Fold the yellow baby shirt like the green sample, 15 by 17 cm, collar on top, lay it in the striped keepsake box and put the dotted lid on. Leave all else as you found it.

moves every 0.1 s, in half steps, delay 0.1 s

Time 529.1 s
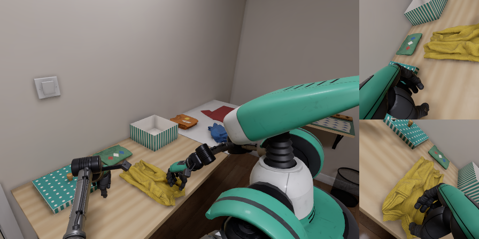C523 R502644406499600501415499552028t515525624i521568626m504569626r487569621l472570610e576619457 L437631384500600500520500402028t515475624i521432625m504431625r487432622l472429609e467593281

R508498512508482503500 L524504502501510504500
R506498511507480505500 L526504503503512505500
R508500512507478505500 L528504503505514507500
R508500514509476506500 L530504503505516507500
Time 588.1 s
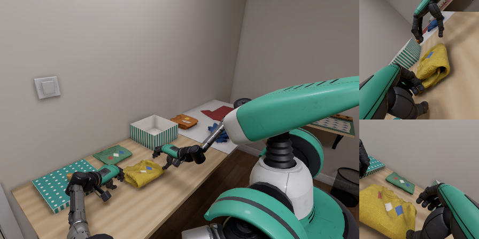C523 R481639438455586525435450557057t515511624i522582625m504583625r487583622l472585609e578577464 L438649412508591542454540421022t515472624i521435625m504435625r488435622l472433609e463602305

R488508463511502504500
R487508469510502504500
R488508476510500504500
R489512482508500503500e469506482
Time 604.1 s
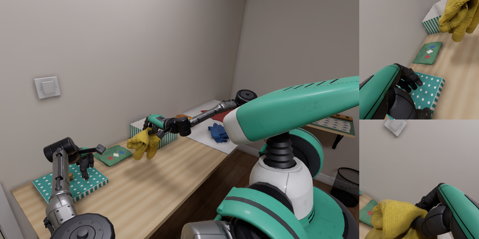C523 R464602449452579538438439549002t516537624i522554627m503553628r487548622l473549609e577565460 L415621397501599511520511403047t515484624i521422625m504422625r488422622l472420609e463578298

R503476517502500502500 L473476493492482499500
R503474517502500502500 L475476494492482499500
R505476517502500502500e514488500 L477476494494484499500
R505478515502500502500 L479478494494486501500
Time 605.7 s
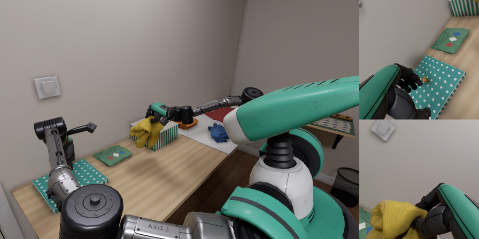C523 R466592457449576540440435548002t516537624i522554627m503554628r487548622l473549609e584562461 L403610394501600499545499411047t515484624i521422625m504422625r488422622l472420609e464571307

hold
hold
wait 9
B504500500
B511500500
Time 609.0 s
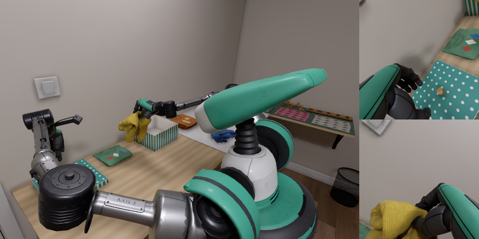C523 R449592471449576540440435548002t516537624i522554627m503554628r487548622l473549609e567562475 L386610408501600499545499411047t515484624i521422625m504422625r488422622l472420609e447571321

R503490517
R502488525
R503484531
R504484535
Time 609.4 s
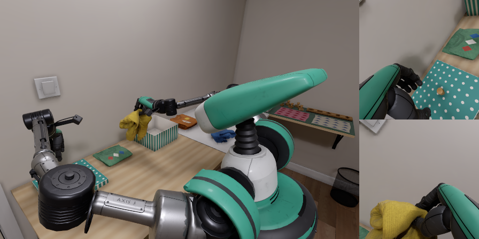C523 R449590475449576540440435548002t516537624i522554627m503554628r487548622l473549609e568563476 L386610408501600499545499411047t515484624i521422625m504422625r488422622l472420609e447571321

R504484537
R505486540500500500500
R506490538e516498503
R506492538
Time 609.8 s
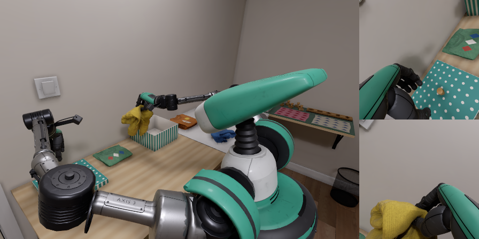C523 R450587482449577540440436548002t516537624i522554627m503554628r487548622l473549609e571563477 L386610408501600499545499411047t515484624i521422625m504422625r488422622l472420609e447571321

R506494538
R506498538
R507500542
R506498544
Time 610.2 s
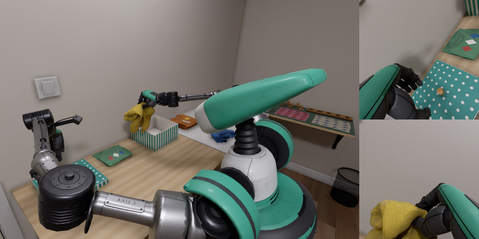C523 R451587491450577540440436548002t516537624i522554627m503554628r487548622l473549609e574564477 L386610408501600499545499411047t515484624i521422625m504422625r488422622l472420609e447571321

R506498548
R508500548e512500502
R509500550
R509498550
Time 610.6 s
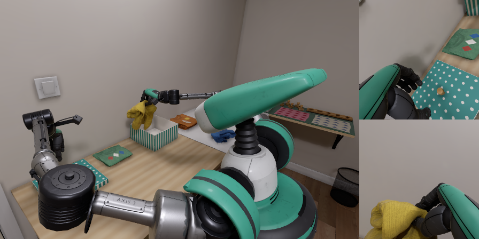C523 R452587501450577540440436548002t516537624i522554627m503554628r487548622l473549609e577565478 L386610408501600499545499411047t515484624i521422625m504422625r488422622l472420609e447571321

R511500553
R509500554
R509500552
R509498550
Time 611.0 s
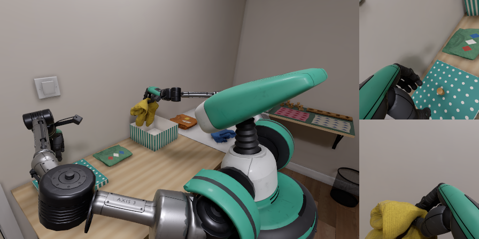C523 R454587512450577540440436548002t516537624i522554627m503554628r487548622l473549609e579567479 L386610408501600499545499411047t515484624i521422625m504422625r488422622l472420609e447571321

R510498548
R510498546e502500500
R508500544e504496499
R507498540
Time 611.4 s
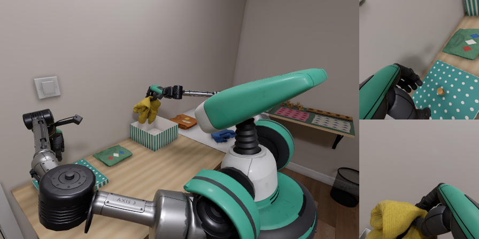C523 R456587521450577540440436548002t516537624i522554627m503554628r487548622l473549609e580568480 L386610408501600499545499411047t515484624i521422625m504422625r488422622l472420609e447571321

R506498536
R507502532
R505498527
R504498521 L500498500
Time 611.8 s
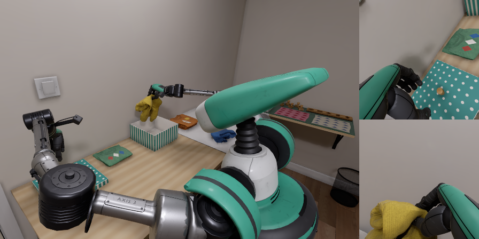C523 R458587530450577540440436548002t516537624i522554627m503554628r487548622l473549609e580568479 L386610408501600499545499411047t515484624i521422625m504422625r488422622l472420609e447571321

R503498515
R503500509
hold
hold
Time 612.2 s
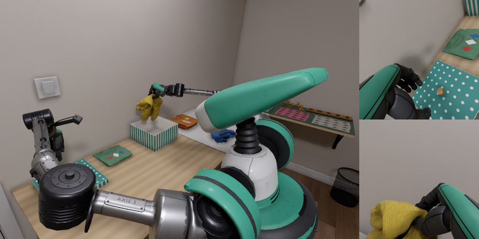C523 R458588532450577540440436548002t516537624i522554627m503554628r487548622l473549609e580568480 L386610408501600499545499411047t515484624i521422625m504422625r488422622l472420609e447571321

R502498500
hold
hold
hold
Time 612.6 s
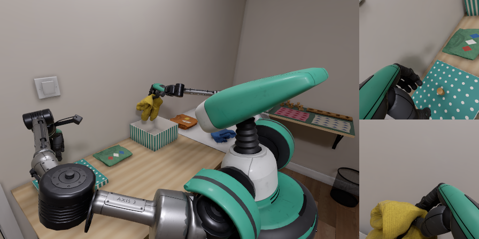C523 R458588533450577540440436548002t516537624i522554627m503554628r487548622l473549609e580568480 L386610408501600499545499411047t515484624i521422625m504422625r488422622l472420609e447571321

hold
hold
hold
hold
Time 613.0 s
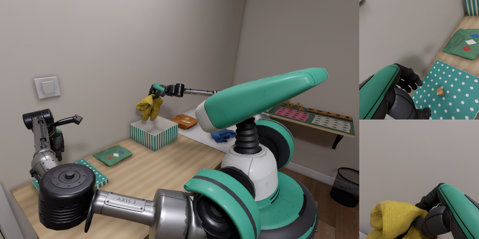C523 R458588532450577540440436548002t516537624i522554627m503554628r487548622l473549609e580568480 L386610408501600499545499411047t515484624i521422625m504422625r488422622l472420609e447571321

hold
hold
hold
hold
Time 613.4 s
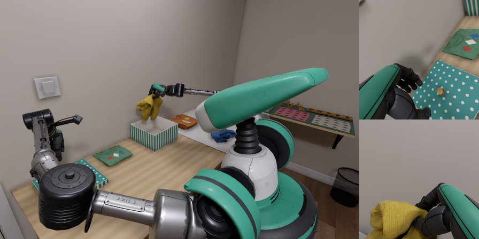C523 R458588533450577540440436548002t516537624i522554627m503554628r487548622l473549609e580568480 L386610408501600499545499411047t515484624i521422625m504422625r488422622l472420609e447571321

hold
hold
hold
hold
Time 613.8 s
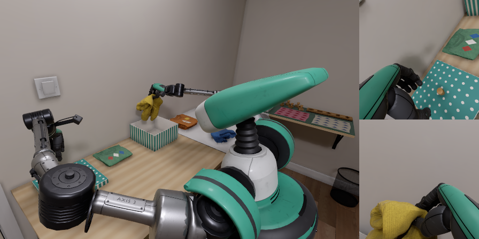C523 R458588532450577540440436548002t516537624i522554627m503554628r487548622l473549609e580568480 L386610408501600499545499411047t515484624i521422625m504422625r488422622l472420609e447571321

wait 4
R502504498
R502510498
R505518497500498498500
R505524495
R505528497
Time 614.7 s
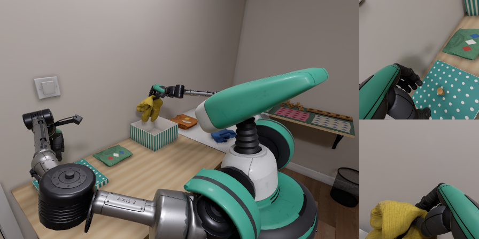C523 R459590532450577540439436547002t516537624i522554627m503554628r487548622l473549609e581569480 L386610408501600499545499411047t515484624i521422625m504422625r488422622l472420609e447571321

R504530499498500500500
R504530499
R502532498498500498500
R500534500
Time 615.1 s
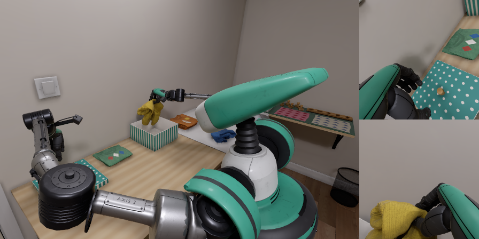C523 R459596532450577539439437547002t516537624i522554627m503554628r487548622l473549609e582572481 L386610408501600499545499411047t515484624i521422625m504422625r488422622l472420609e447571321

R500534500e498508502
R500536500498500500500
R500534500498500498500
R500532500
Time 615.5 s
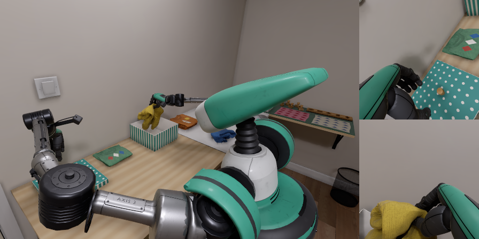C523 R459604532451578538438438548002t516537624i522554627m503554628r487548622l473549609e581574481 L386610408501600499545499411047t515484624i521422625m504422625r488422622l472420609e447571321

R500530498
R500526500498500500500
R500524500498500498500
R498516502498500498500
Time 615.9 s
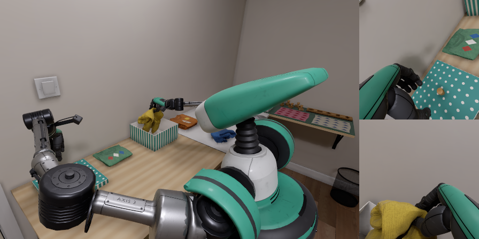C523 R459610531452579538437439548002t516537624i522554627m503554628r487548622l473549609e581577482 L386610408501600499545499411047t515484624i521422625m504422625r488422622l472420609e447571321

R495512503498500498500
R491510506498500498500
R488508510498500498500
R484508511498500498500
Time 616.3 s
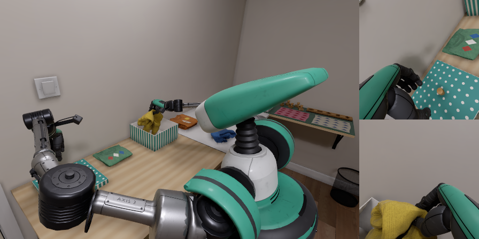C523 R459613532453580536436441549002t516537624i522554627m503554628r487548622l473549609e579578482 L386610408501600499545499411047t515484624i521422625m504422625r488422622l472420609e447571321

R481506515498500498500
R481506515498500498500
R481504515498502498500
R481506513498502498500
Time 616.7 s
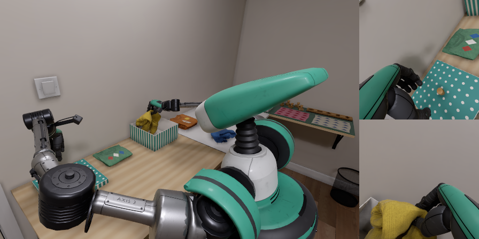C523 R455616535455582535435443550002t516537624i522554627m503553628r487548622l473549609e573578481 L386610408501600499545499411047t515484624i521422625m504422625r488422622l472420609e447571321

R484506511498500498500e471490491
R490506508498500498500
R493504505498500498500
R498508502498500498500
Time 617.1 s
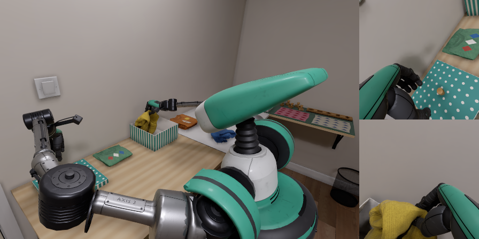C523 R451617538456583534434445551002t516537624i522554627m503553628r487548622l473549609e567576479 L386610408501600499545499411047t515484624i521422625m504422625r488422622l472420609e447571321

R500510500498500498500
R502512500
R500510500498500498500
hold
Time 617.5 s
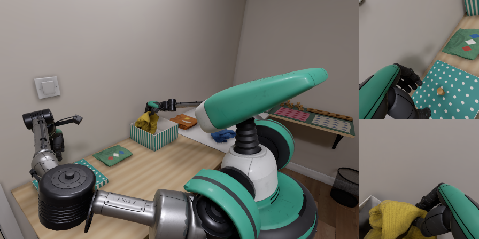C523 R451619538458584533433446552002t516537624i522554627m503553628r487548622l473549609e566577479 L386610408501600499545499411047t515484624i521422625m504422625r488422622l472420609e447571321

hold
hold
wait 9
R503500496498500500500
R505500495496500497500
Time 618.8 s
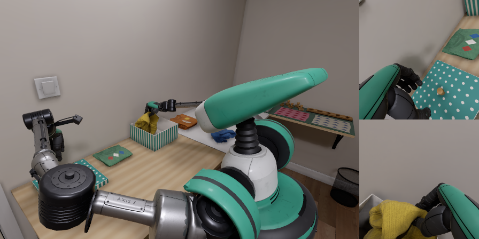C523 R451620538458585533433447552002t516537624i522554627m503553628r487548622l473549609e565577479 L386610408501600499545499411047t515484624i521422625m504422625r488422622l472420609e447571321

R510502492497500495500
R514502490495500493500
R516502489493502493500
R516502489493500493500
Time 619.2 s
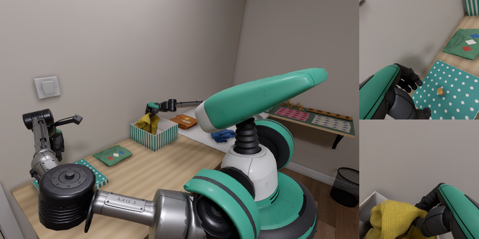C523 R453621537461587530432450553002t516537624i522554627m503553628r487548622l473549609e566575479 L386610408501600499545499411047t515484624i521422625m504422625r488422622l472420609e447571321

R514506488494500491500e512498502
R514506488494500491500e510502504
R515508486494500491500
R516502489494500491500
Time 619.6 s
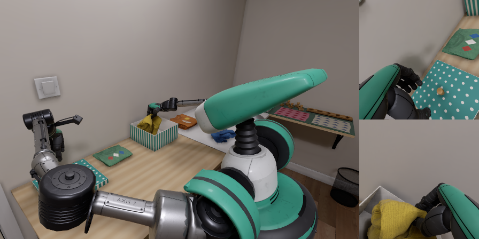C523 R456622535465590527429456556002t516537624i522554627m503553628r487548622l473549609e568574479 L386610408501600499545499411047t515484624i521422625m504422625r488422622l472420609e446572321

R517506487494500491500
R516506489492500490500
R516508489492500490500
R516508489492500490500
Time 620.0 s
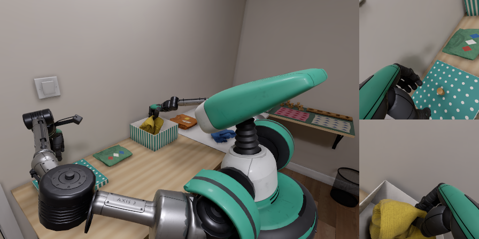C523 R459624532472593522427464558002t516537624i522554627m504553628r487548622l473549609e570573479 L386610408501600499545499411047t515484624i521422625m504422625r488422622l472420609e447571321

R515508486492500490500
R514508488492500488500
R514510490492500488500
R512512490492500488500
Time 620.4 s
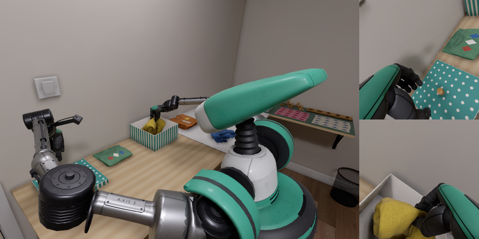C523 R463626529479596516424473560002t516536624i522553627m504553628r487548622l473549609e571572479 L386610408501600499545499411047t515484624i521422625m504422625r488422622l472420609e447571321

R512514490492500488500
R512512490492500488500
R512512490492500490500
R512514490492500488500
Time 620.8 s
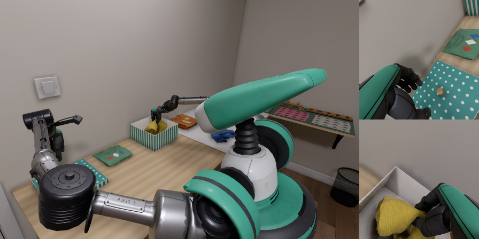C523 R465629527486599511423483561002t516536624i522553627m504553628r487548622l473549609e571573479 L386610408501600499545499411047t515484624i521422625m504422625r488422622l472420609e447571321

R512516492492500488500e490494496
R510514492492500488500e489496496
R509512494492500488500
R509514494492500490500
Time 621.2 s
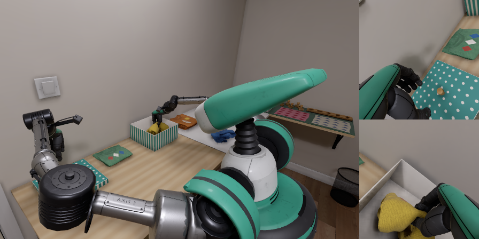C523 R468632525494600505422492562002t516536624i522553626m504553628r487548622l473549609e569572479 L386610408501600499545499411047t515484624i521422625m504422625r488422622l472420609e447571321

R507518495492500490500
R505518495492500488500
R505520495492500488500
R507518495492500488500
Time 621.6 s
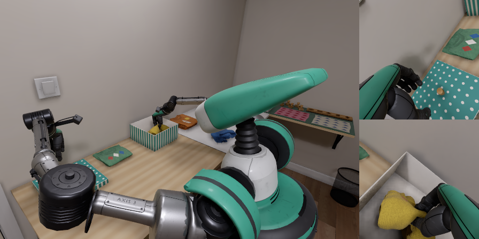C523 R470636524501600499422502562002t516536624i522553626m504553627r487548622l473549609e567574479 L386610408501600499545499411047t515484624i521422625m504422625r488422622l472420609e447571321

R507520497492500488500
R505520497492500490500
R503518496492500490500
R503514496493500493500t506544475
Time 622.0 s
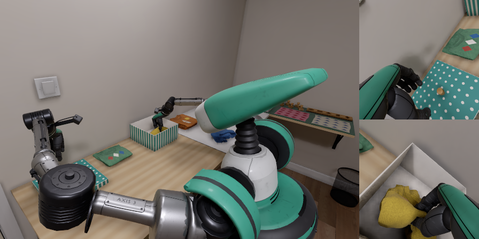C523 R471640523509599493422511562002t516536624i522553626m504553627r487548622l473549609e563576478 L386610408501600499545499411047t515484624i521422625m504422625r488422622l472420609e447571321

R503510496495500495500
R502506498497500495500
R502502500
hold
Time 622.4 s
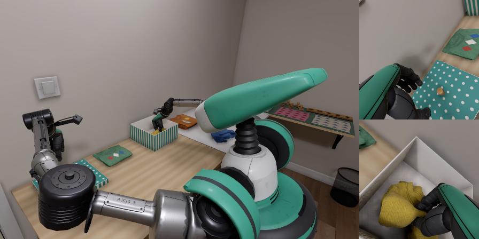C523 R472643522513599489423517561002t516536624i522553626m504553627r487548622l473549609e561578477 L386610408501600499545499411047t515484624i521422625m504422625r488422622l472420609e447571321

hold
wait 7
R500502500
R498504500
R496508501
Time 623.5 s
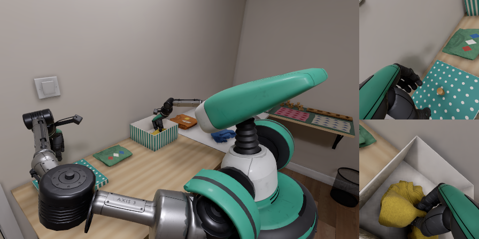C523 R472643522514598489423518561002t516536624i522553626m504553627r487548622l473549609e560578477 L386610408501600499545499411047t515484624i521422625m504422625r488422622l472420609e447571321

R495508503
R497510504500500498500
R498510502
R498512502
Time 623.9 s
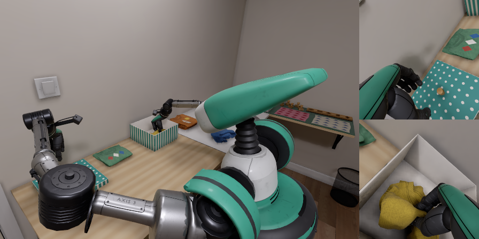C523 R471645523514598489423518561002t516536624i522553626m504553627r487548622l473549609e559580477 L386610408501600499545499411047t515484624i521422625m504422625r488422622l472420609e447571321

R495510503
R495510503
R495510503
R498512502
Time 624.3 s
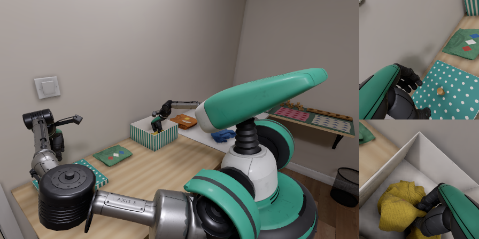C523 R470647523514598489423518561002t516536624i522553626m504553627r487548622l473549609e557581476 L386610408501600499545499411047t515484624i521422625m504422625r488422622l472420609e447571321

R497510504
R497510504
R496510501
R496512501
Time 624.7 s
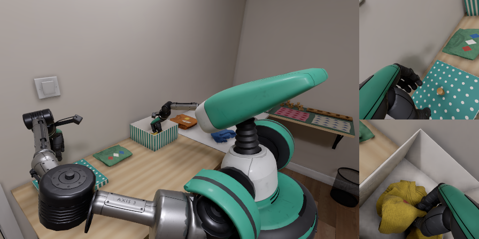C523 R469649524514598489423518561001t516536624i522553626m504553627r487547622l473549609e555583476 L386610407501600499545499411047t515484624i521422625m504422625r488422622l472420609e447571321

R495512503
R497512504
R497512504
R497512504
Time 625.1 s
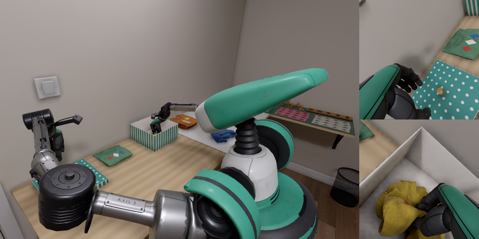C523 R468651524514598489423518561002t516536624i522553626m504552627r487547622l473549609e554584475 L386610407501600499545499411047t515484624i521422625m504422625r488422622l472420609e447571321

R502500500
hold
hold
hold
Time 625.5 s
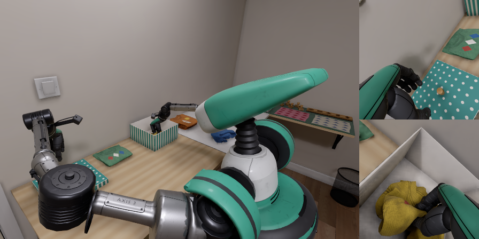C523 R468651524514598489423518561001t516536624i522553626m504552627r487547622l473549609e554584475 L386610407501600499545499411047t515484624i521422625m504422625r488422622l472420609e447571321

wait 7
R502504498498500498500t505543476i496472486
Rt503531485i498482492m501491494r500506501l498505501
R504506499497500495500t500506497i499502498m500507497r499518502l498512501
R504506499497498495500t499487500i500516499m500518498r499519500l499519501
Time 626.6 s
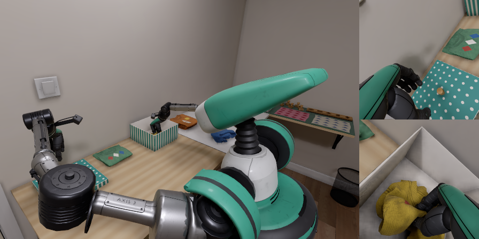C523 R468651524515598488423519561002t515537624i519554627m504553627r487550622l472552610e553584475 L386610407501600499545499411047t515484624i521422625m504422625r488422622l472420609e447571321

R505506497495500495500t500484500i503518499m501517499r500520500l501519499
R505504497495500493500t500482500i502517498m501515499r501511499
R505504497495500493500t500490500i501514499m501508500r501506499l501507499
R505506497495498493500t500498500i501511500m500505500r501502499
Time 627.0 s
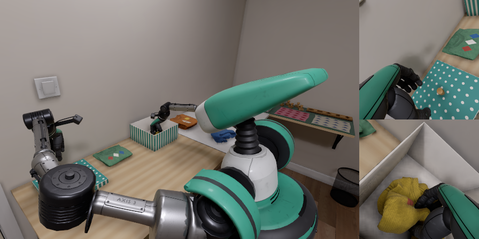C523 R470651523519597485424524560035t515521624i521569624m504572624r487571622l472572609e551585474 L386610408501600499545499411047t515484624i521422625m504422625r488422622l472420609e447571321

R505506497495500493500t500502501i500508501
Rt500509499i500503501m500501500r500498500l500498500
R504508499497500495500t501518497i499496501m500497500
Rt502526492i499490499m500493499
